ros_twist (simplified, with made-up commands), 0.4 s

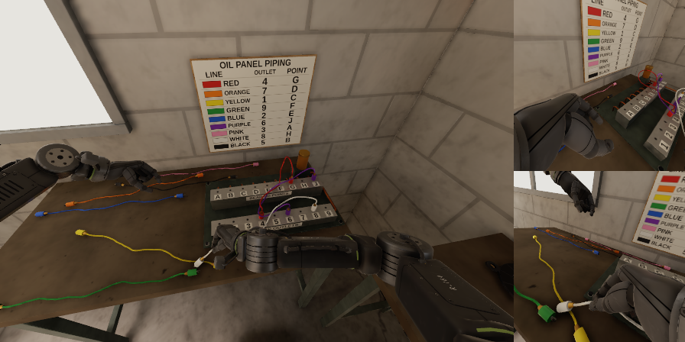R 384 121 53, -9 50 -86, 93 34 11, 0, tips 13 34 106, 13 46 106, 5 38 53, -8 36 47, -18 35 43. L 512 303 177, -21 -63 -74, -97 20 10, 17, tips 13 -19 105, 13 -60 105, 5 -37 63, -9 -33 56, -18 -33 50. Base. Head 0 42. Camera 137 2 572, 74 0 -67, 0 -100 0

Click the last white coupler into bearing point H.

right_twist: {linear: {x: 0.002, y: 0.032, z: 0.052}, angular: {x: 0.02, y: -0.06, z: -0.31}}
right_gripper: {position: 0.000}
right_thumb: {thumb_x: 0.000, thumb_y: 0.000, thumb_z: 0.000}
right_index: {index_x: 0.000, index_y: 0.000, index_z: 0.000}
right_middle: {middle_x: 0.000, middle_y: 0.000, middle_z: 0.000}
right_ring: {ring_x: 0.000, ring_y: 0.000, ring_z: 0.000}
right_little: {little_x: 0.000, little_y: 0.000, little_z: 0.000}
left_twist: {linear: {x: 0.000, y: 0.000, z: 0.000}, angular: {x: 0.00, y: 0.00, z: 0.00}}
left_gripper: {position: 0.017}
left_thumb: {thumb_x: 0.000, thumb_y: 0.000, thumb_z: 0.000}
left_index: {index_x: 0.000, index_y: 0.000, index_z: 0.000}
left_middle: {middle_x: 0.000, middle_y: 0.000, middle_z: 0.000}
left_ring: {ring_x: 0.000, ring_y: 0.000, ring_z: 0.000}
left_little: {little_x: 0.000, little_y: 0.000, little_z: 0.000}
cmd_vel: {linear: {x: 0.000, y: 0.000}, angular: {z: 0.000}}
head: {pan: 0.00, tilt: 0.00}
